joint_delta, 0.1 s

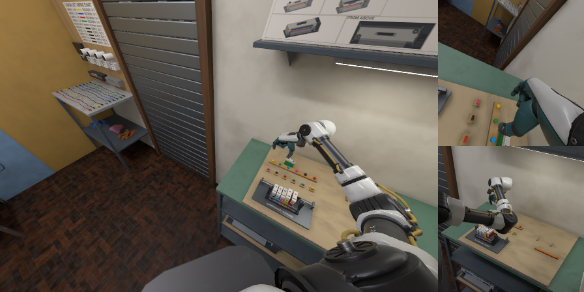R joints 14 57 90 71 -69 -23, 476 -498 122, -1 0 -100, 93 37 -1, 45, tips 15 6 124, 15 88 125, 6 44 74, -10 40 66, -22 39 60. Torso joints 398. Base. Camera 76 -31 665, 69 -22 -69, -31 -95 0

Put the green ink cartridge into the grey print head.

R557509350583461297499t500500500m500500499r500500500l500500500 B500500500
